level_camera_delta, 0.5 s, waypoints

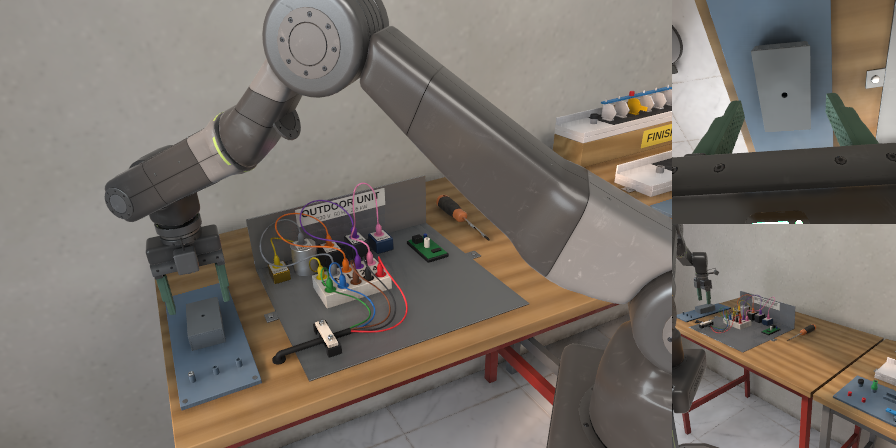R -277 480 701, 0 100 0, 96 0 29, 78. Base. Camera 1333, -4 46 89, 100 10 0

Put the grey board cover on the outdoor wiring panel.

R501543501500500500500
